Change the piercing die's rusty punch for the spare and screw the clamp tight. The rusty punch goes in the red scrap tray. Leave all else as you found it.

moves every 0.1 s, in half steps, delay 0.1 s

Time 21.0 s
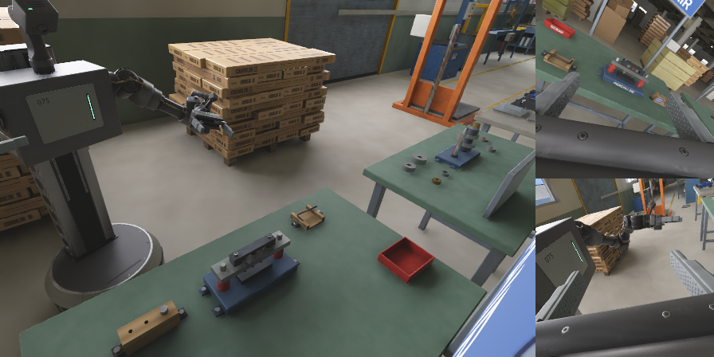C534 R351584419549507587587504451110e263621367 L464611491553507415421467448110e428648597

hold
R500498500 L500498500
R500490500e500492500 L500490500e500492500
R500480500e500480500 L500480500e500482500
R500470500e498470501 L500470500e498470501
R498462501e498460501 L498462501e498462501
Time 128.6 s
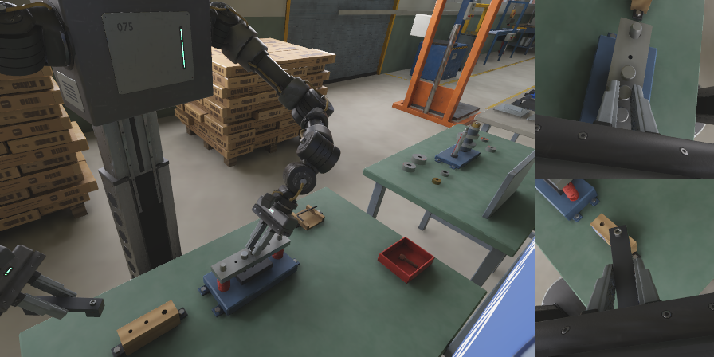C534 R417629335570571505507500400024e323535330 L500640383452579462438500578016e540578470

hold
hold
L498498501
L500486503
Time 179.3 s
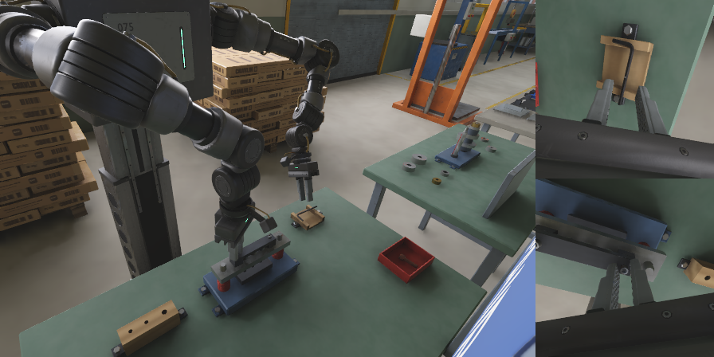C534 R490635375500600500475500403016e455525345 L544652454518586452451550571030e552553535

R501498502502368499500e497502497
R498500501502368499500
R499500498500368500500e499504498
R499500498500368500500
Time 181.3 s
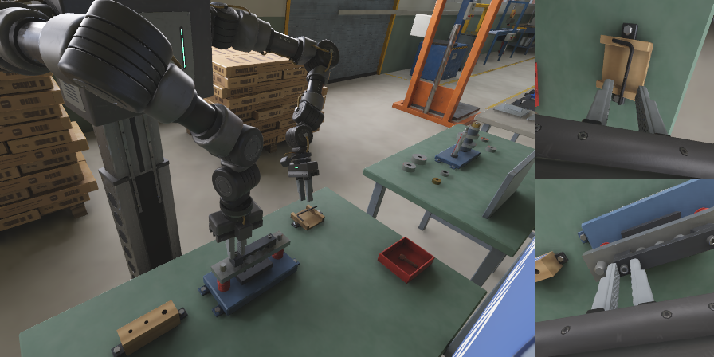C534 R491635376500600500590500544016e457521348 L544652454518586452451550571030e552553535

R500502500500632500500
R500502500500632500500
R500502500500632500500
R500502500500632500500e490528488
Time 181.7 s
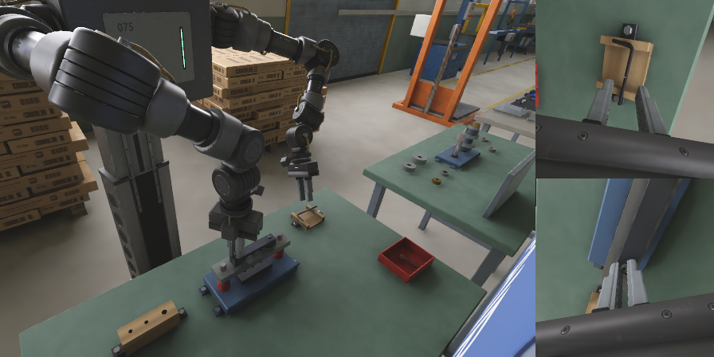C534 R490635376500600500592500460008e454528344 L544652454518586452451550571030e552553535

R500502500500634500500
R500502500500632500500
R500502500500634500500
R502502499500634500500
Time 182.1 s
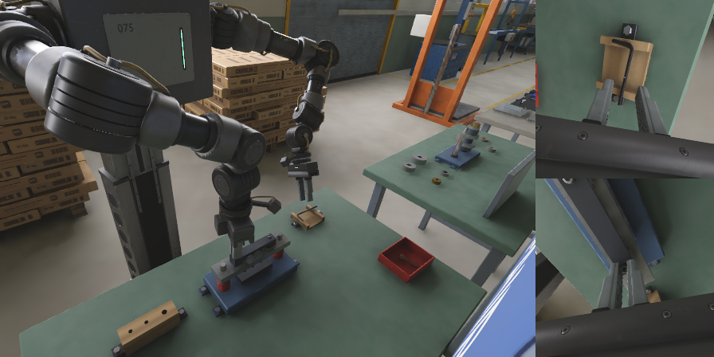C534 R490635376500600500529500404008e451533341 L544652454518586452451550571030e552553535

R502502499500632500500
R502502499499632498500
R502502499499632498500e492526497
R502502499500632500500e501504502
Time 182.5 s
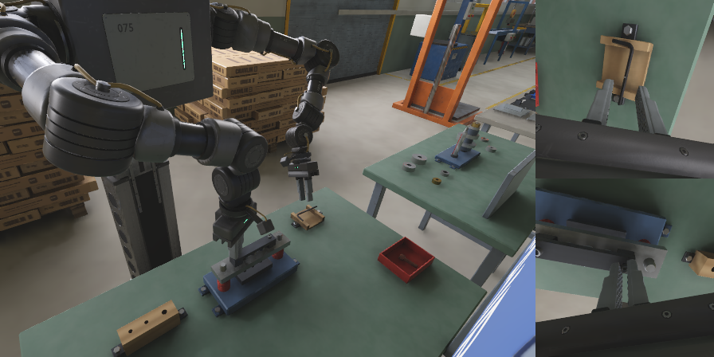C534 R490635376500600500446500416008e449540339 L544652454518586452451550571030e552553535

R502502499500632500500
R502502499500632500500e505492503
R502502499500632500500
R500502500500632500500e501496502
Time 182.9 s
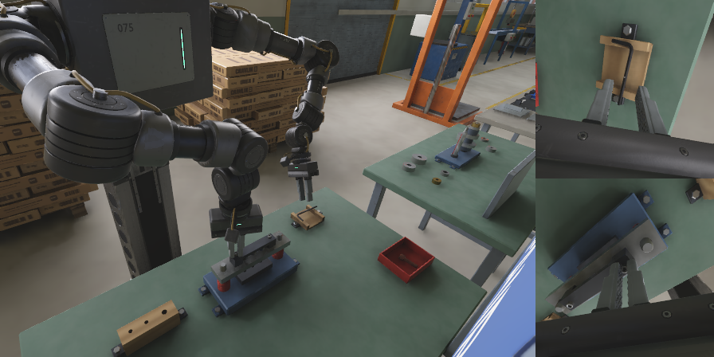C534 R490635376500600500401500487008e449541339 L544652454518586452451550571030e552553535

R500502500500634500500e501504502
R500502500500632500500e500498500
R500502500501632502500e500502500
R500502500501632502500e501500502
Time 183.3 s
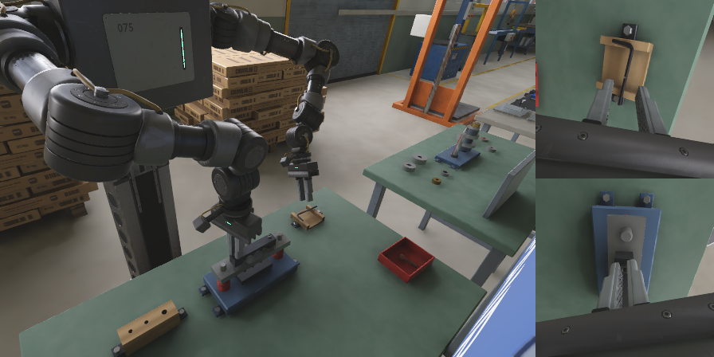C534 R490635376500600500426500567008e449541339 L544652454518586452451550571030e552553535

R500502500500632500500e501500502
R500502500500632500500
R500502500500634500500
R500502500500626500500e493524498
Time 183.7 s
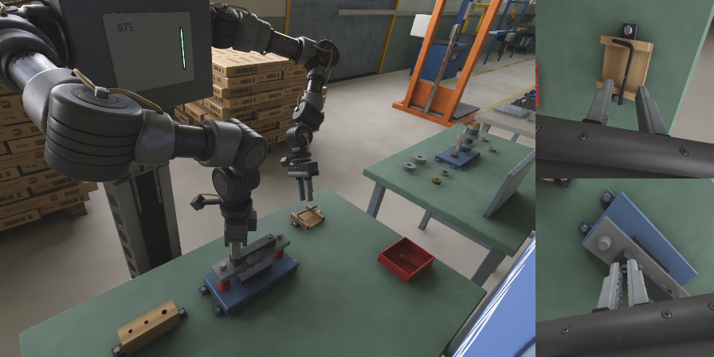C534 R490635376500600500503500600008e449542339 L544652454518586452451550571030e552553535

R500502500500584500500
R500502500500538500500
hold
hold
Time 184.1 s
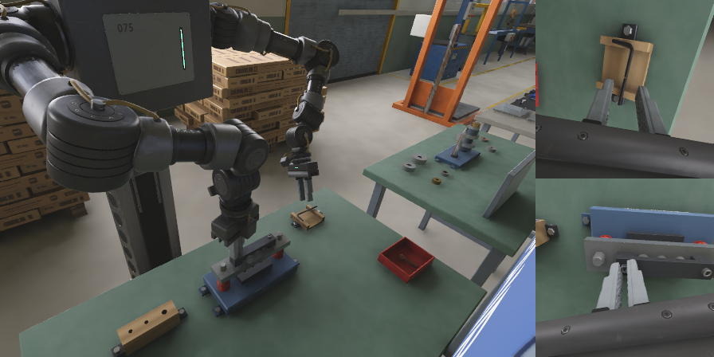C534 R490635376500600500558500582008e448545339 L544652454518586452451550571030e552553535

hold
R500502500500452500510
R500502500500404500508
R500500500500370500500
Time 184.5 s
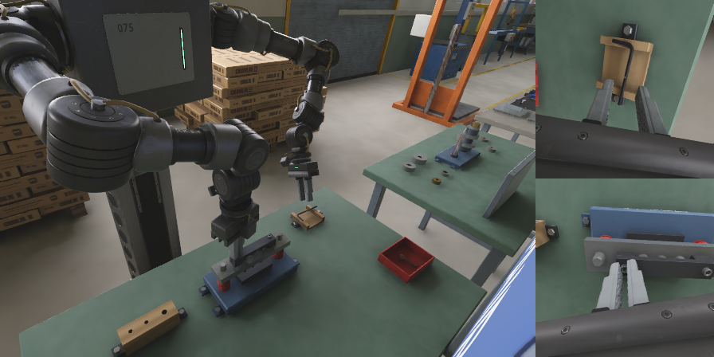C534 R490635376500600500552500585014e448544339 L544652454518586452451550571030e552553535

R500498500502368499500e511468504
R498498501500368500500
R498500501500368500500
R500500500500368500500
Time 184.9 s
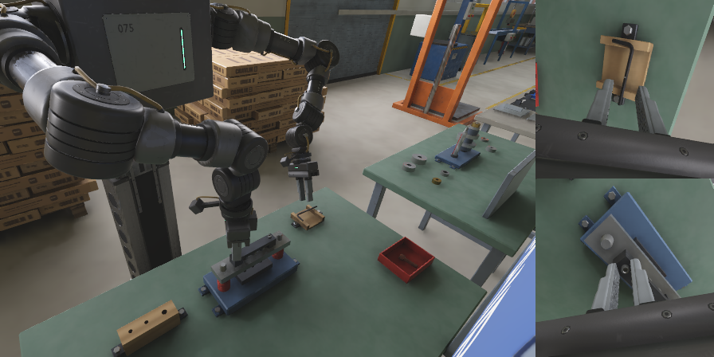C534 R490635376500600500470500595016e449539340 L544652454518586452451550571030e552553535

R500500497500368500500e509464508
R500500500500366500500
R500498500500368500500
R498500501500368500500
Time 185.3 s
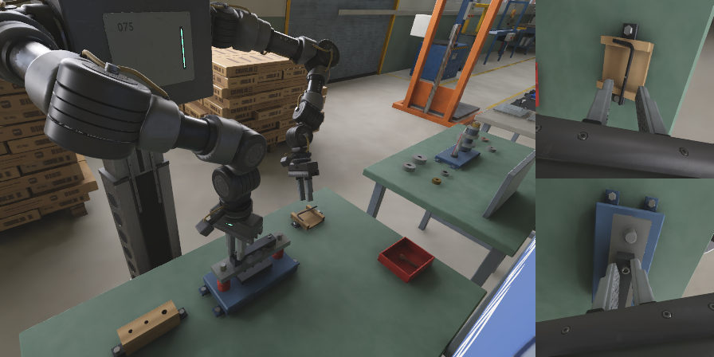C534 R491635375500600500408500539016e452533341 L544652454518586452451550571030e552552535

R500498500500368500500e513468512
R498500501500368500500
R500500500500368500500
R500498500502368499500e505480506
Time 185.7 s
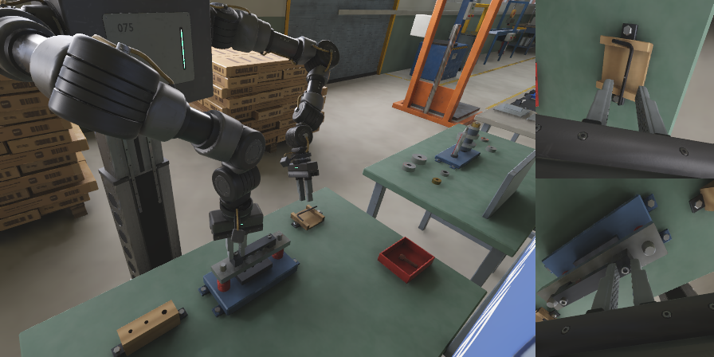C534 R490635376500600500411500455016e454528344 L544652454518586452451550572030e552553535

R500500500502366499500e503488503
R500500500500366500500e501500502
R499502498500368500500e500504500
R500498500500368500500e500498500
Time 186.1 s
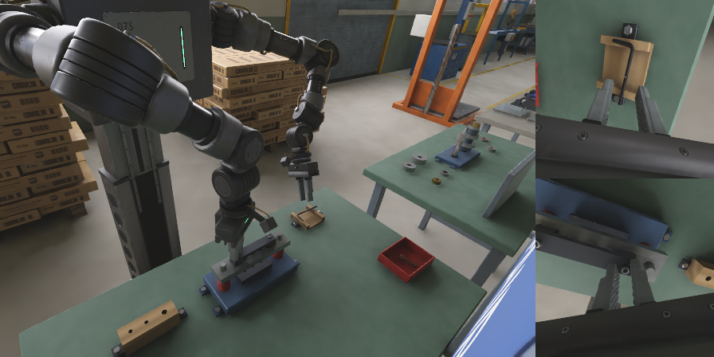C534 R490635376500600500476500403016e455525345 L544652454518586452451550571030e552553535

R500498500500368500500e498500494
R498500501500368500500
R499500498500368500500e500500500
R500500500500368500500e503494503
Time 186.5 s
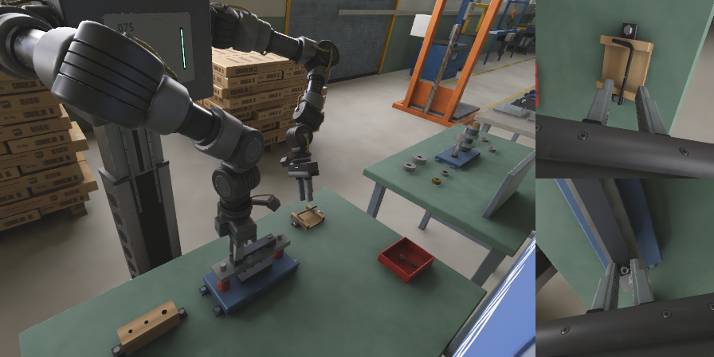C534 R490635376500600500558500419016e455525345 L544652454518586452451550571030e552553535

R500500500500368500500e496504493
R500498500500366500500
R499500498500366500500
R500500500500366500500
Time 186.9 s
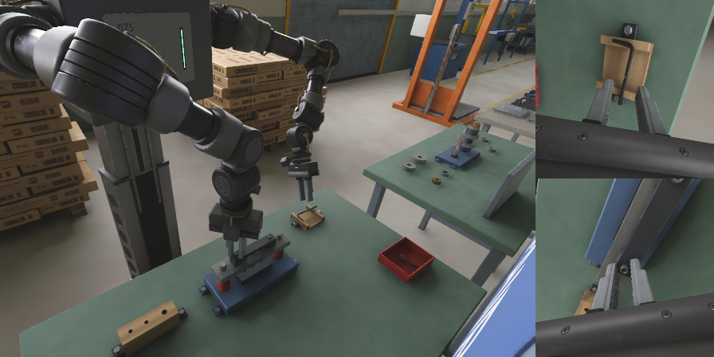C534 R490635376500600500600500491016e455525345 L544652454518586452451550571030e552553535

R498500501500378500500
R500500500500416500500
R500500500
hold
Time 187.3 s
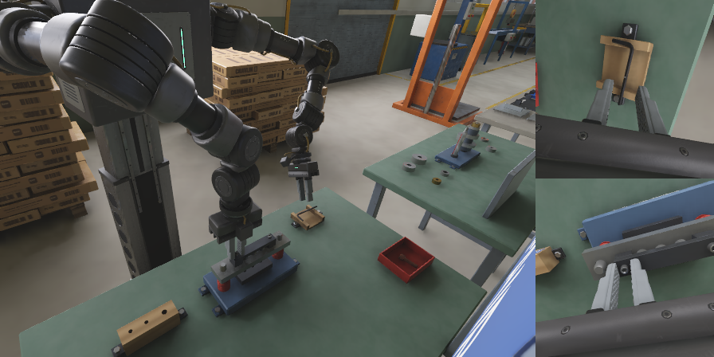C534 R490635376500600500577500563016e457520349 L544652454518586452451550571030e552553535

R500500500500500500500
hold
R500500500500526500484
R499498498500572500500
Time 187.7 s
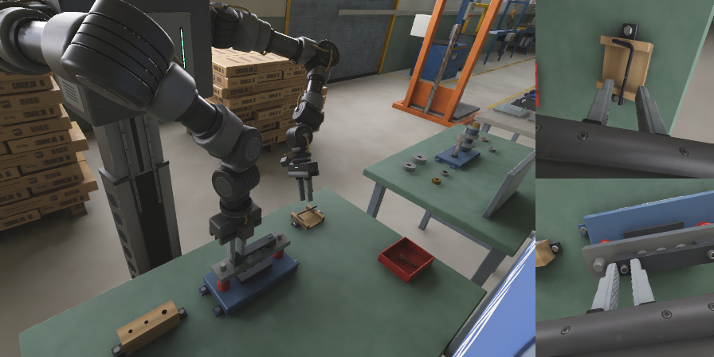C534 R490635376500600500575500566016e458520349 L544652454518586452451550571030e552553535

R499498498500612500500
R499500498502630499500
R499500498500632500500
R499500498500634500500e487528482
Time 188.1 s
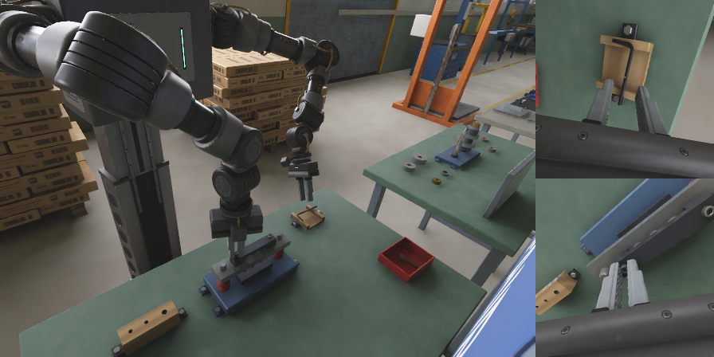C534 R490635376500600500599500513009e455524346 L544652454518586452451550571030e552553535

R499500498500632500500
R499500498500632500500
R499500498500632500500
R500500500500634500500
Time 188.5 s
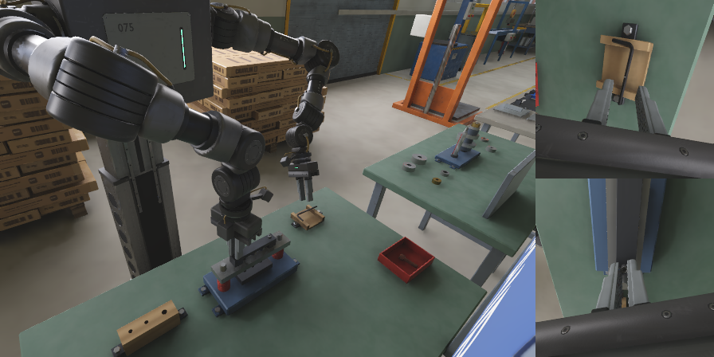C534 R490635376500600500574500433009e453530342 L544652454518586452451550571030e552553535

R502500499500634500500
R502500499500634500500e491526492
R500500500500632500500
R500500497500632500500
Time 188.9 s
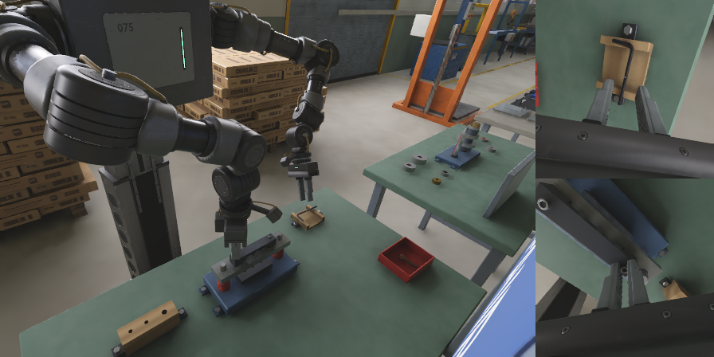C534 R490635376500600500497500400009e450536340 L544652454518586452451550571030e552553535

R500500497500632500500
R500500497500632500500e495514497
R500500497498632501500e501502502
R500500497498632501500e501500502
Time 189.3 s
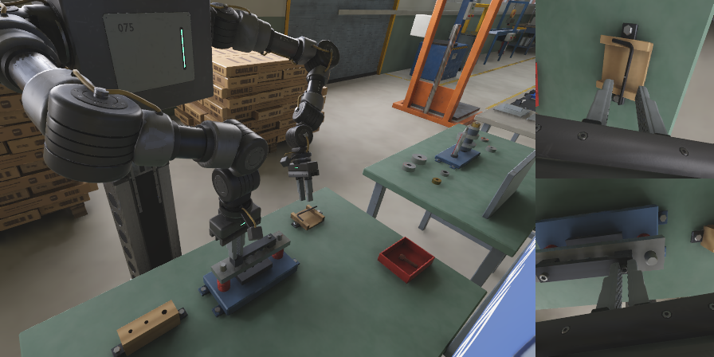C534 R490635376500600501422500438009e448541339 L544652454518586452451550571030e552553535

R500500497498632501500e501500502
R500500497500634500500e500500500
R500500497500634500500e500498500
R499500498500634500500e500504500
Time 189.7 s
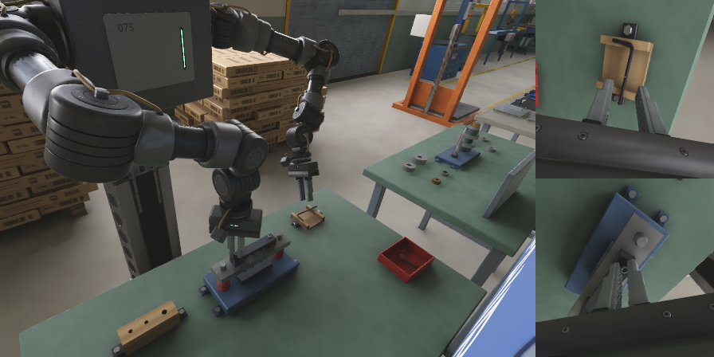C534 R490635376500600501402500519009e449541339 L544652454518586452451550571030e552553535

R499500498498632501500e500496500
R499500498498632501500
R499500498498632501500e501498502
R499500498500632500500e500500500
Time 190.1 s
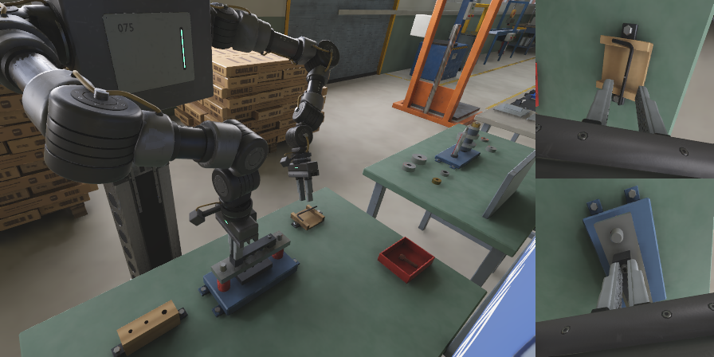C534 R490635376500600500451500587009e448542339 L544652454518586452451550571030e552553535

R499500498500632500500
R499500498500632500500
R499500498500608500500e492520497
R499500498500560500500
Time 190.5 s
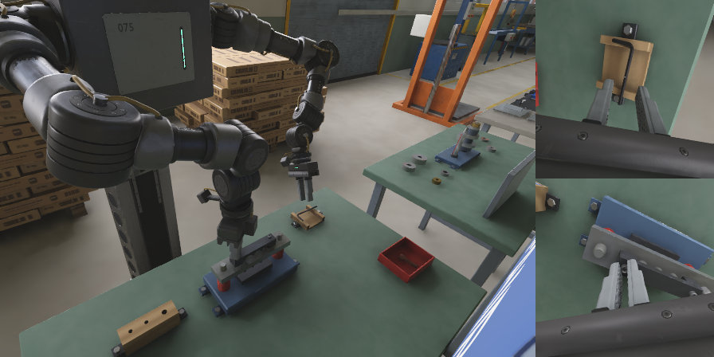C534 R490635376500600500535500594009e448544339 L544652454518586452451550571030e552553535

hold
hold
hold
R499500498500452500510
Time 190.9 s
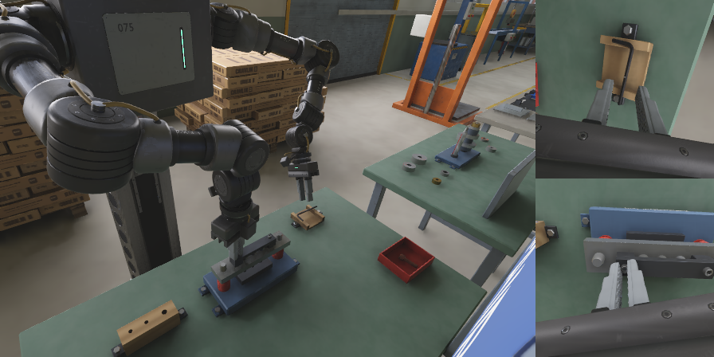C534 R490635376500600500558500581009e448545339 L544652454518586452451550571030e552553535

R499500498500404500507
R499500498500372500500e511468504
R498500501500368500500
R500498500500366500500
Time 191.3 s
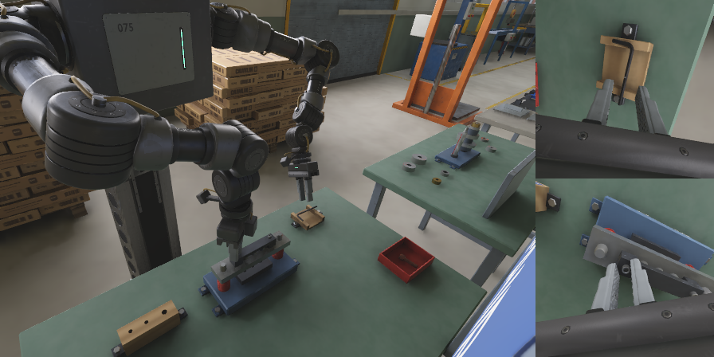C534 R490635375500600500513500599016e448543339 L544652454518586452451550571030e552553535

R501498502500368500500
R501500502500368500500e514470509
R500500500500368500500
R499500498500368500500
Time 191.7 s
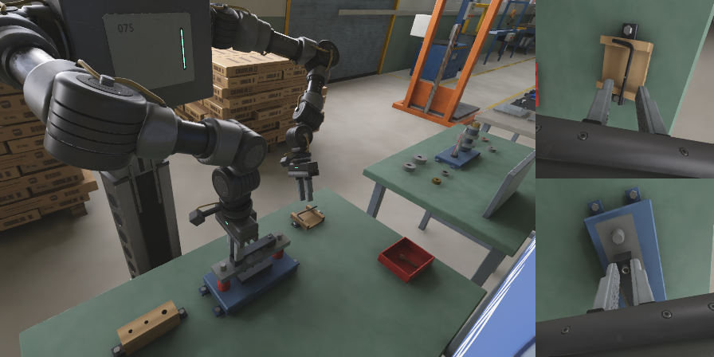C534 R490635375500600500433500574016e450537340 L544652454518586452451550571030e552553535

R498498501500368500500e512466511 Le499500498
R498500501500368500500
R500500500500368500500
R499500498500368500500e513466515
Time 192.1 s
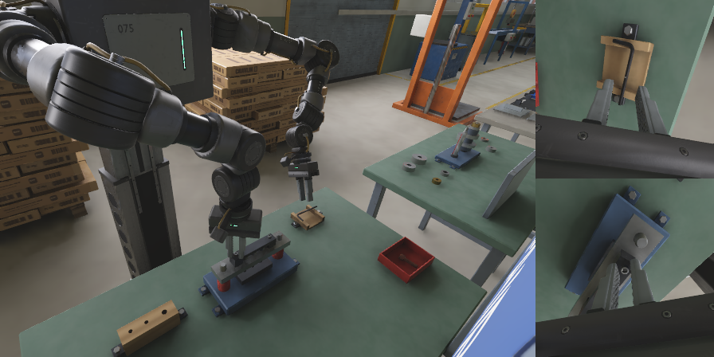C534 R490635376500600500400500497016e453531342 L544652454518586452451550571030e552553535

R500498500500368500500
R500498500500368500500e507482508
R500500500500366500500e500502500
R500500500500368500500
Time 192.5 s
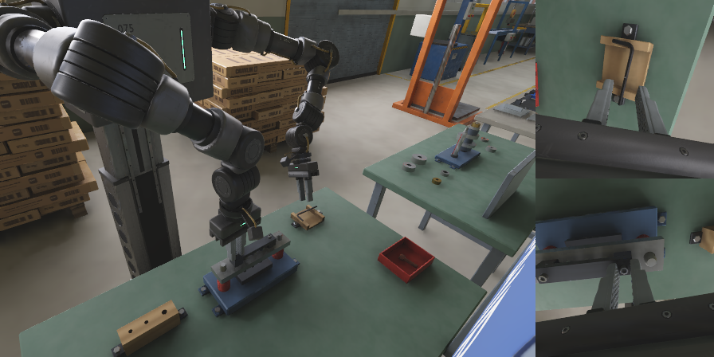C534 R490635375500600500437500422016e455525345 L544652454518586452451550571030e552553535

R500500500502366499500e499500498
R500500500500368500500
R497500500500368500500e496508495
R500500500500366500500
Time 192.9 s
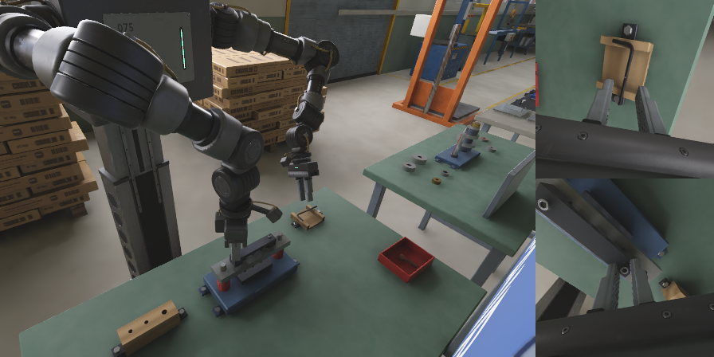C534 R490635375500600500518500402016e455525345 L544652454518586452451550571030e552553535

R500500500500368500500e495506491
R500498500500368500500e500502500
R497500500500368500500e499502498
R500500500500368500500e503494503
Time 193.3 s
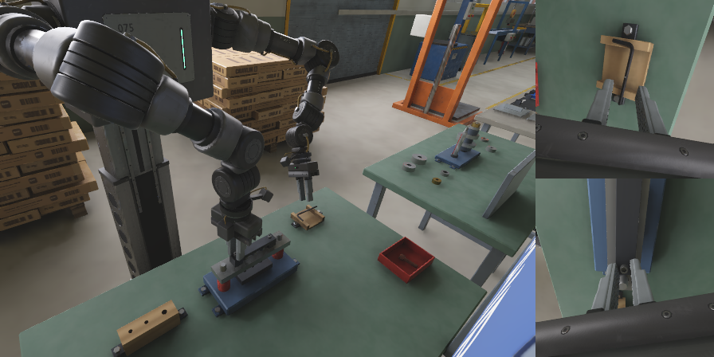C534 R490635375500600500587500450016e455526345 L544652454518586452451550571030e552553535

R500500500500370500500e501498502
R500498500500368500500
R500500500500374500500
R500500500500414500500
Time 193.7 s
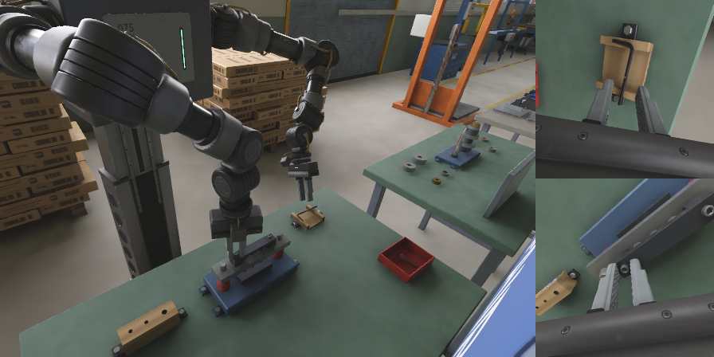C534 R490635376500600500594500534016e455525345 L544652454518586452451550571030e552553535

R499500498500460500500
hold
hold
R500500500
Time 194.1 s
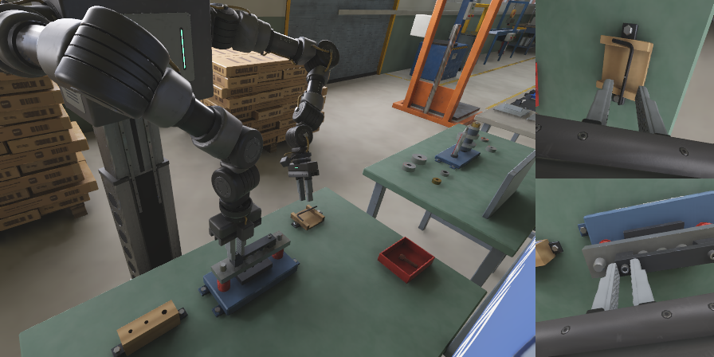C534 R490635375500600500574500567016e456522347 L544652454518586452451550571030e552553535

R500500500500526500484
R501500502500572500500
R500500500500612500500
R500500500500630500500
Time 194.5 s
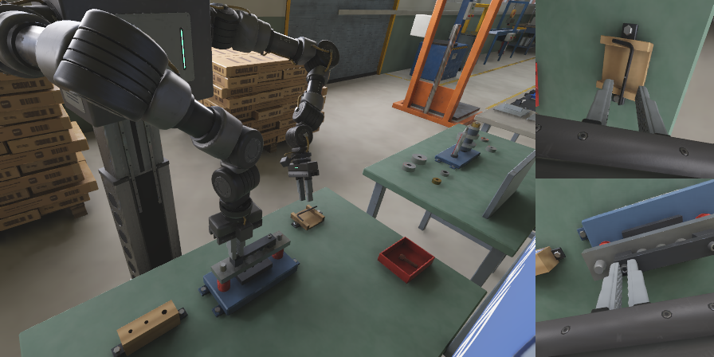C534 R490635375500600500585500552009e456524346 L544652454518586452451550571030e552553535

R500500500500632500500
R500500500500634500500
R500500500500632500500e484528485
R500500500500632500500
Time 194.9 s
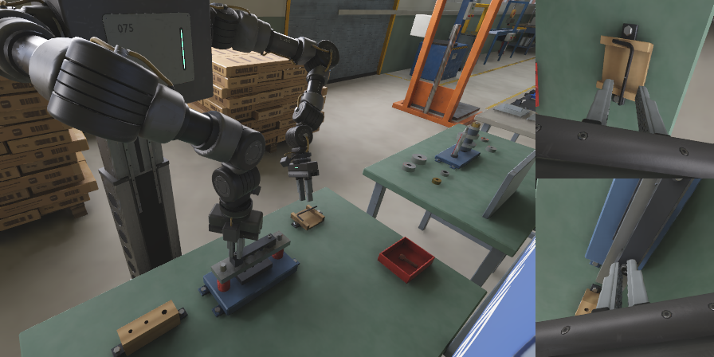C534 R490635375500600500595500469008e453530343 L544652454518586452451550571030e552553535

R500500500500632500500
R502500499500634500500
R502500499500632500500
R502500499499632498500e487528491
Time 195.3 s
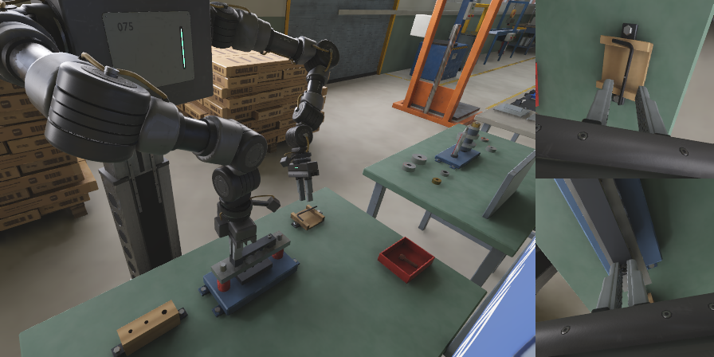C534 R490635376499600500539500408008e451536341 L544652454518586452451550571030e552553535

R502500499499632498500
R502502499499634498500e489524494
R502502499500634500500e499504498
R502502499500632500500
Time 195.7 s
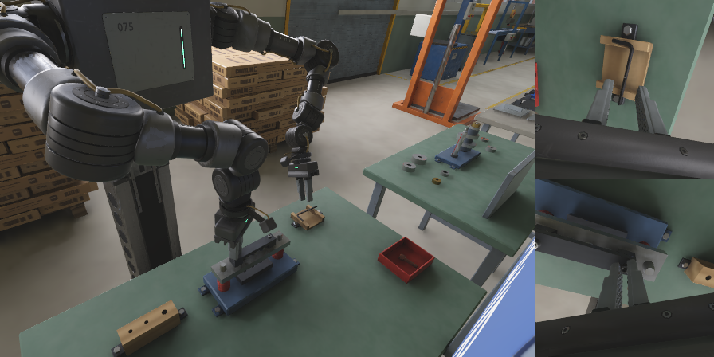C534 R490635376500600500455500411008e449542339 L544652454518586452451550571030e552553535

R500502497500632500500e504494502
R500502497500632500500
R500502497500632500500e500496500
R500502497500630500500e501502502
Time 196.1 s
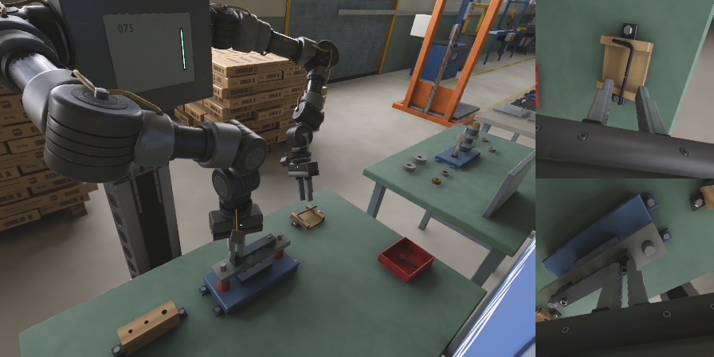C534 R490635376500600501403500477008e449542339 L544652454518586452451550571030e552553535

R500502497498630501500e501492502
R500502497498632501500e501500502
R500502497498632501500e501498502
R500502497500632500500e500502500
